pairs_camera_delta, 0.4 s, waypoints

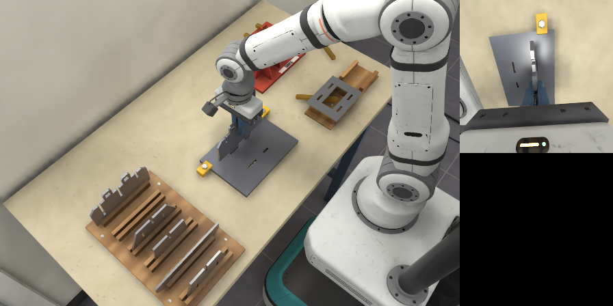R 26 -63 1041, 5 58 82, -75 -51 41, 5. Camera 928, 0 -53 -85

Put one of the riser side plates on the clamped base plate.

position x=+1 y=+2 z=+7 grip=-5
